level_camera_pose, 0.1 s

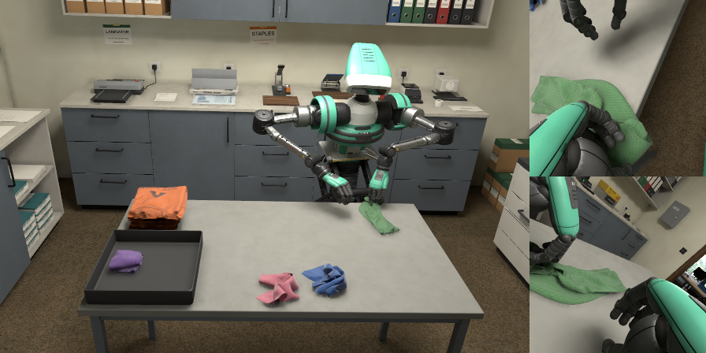R 378 953 1735, 27 94 -22, 73 -35 -58, 26, tips 15 27 124, 21 67 125, 4 67 125, -13 68 121, -27 70 110. L 542 981 1842, 17 94 30, 48 -34 81, 28, tips 15 -26 124, 21 -68 125, 4 -69 125, -13 -69 122, -28 -71 109. Base. Camera 1012, 1 44 90, 100 -3 0
R595738684527594478573465442026t500500500i500500500m500500500r500500500l500500500 L636745711517594530548466581028t500500500i500500500m500500500r500500500l500500500 B500500500

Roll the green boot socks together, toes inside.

R595738684527594478573465442025i500499500 L636746711511597519550478584033t500502500i500498500m500496500r500498500l500498500
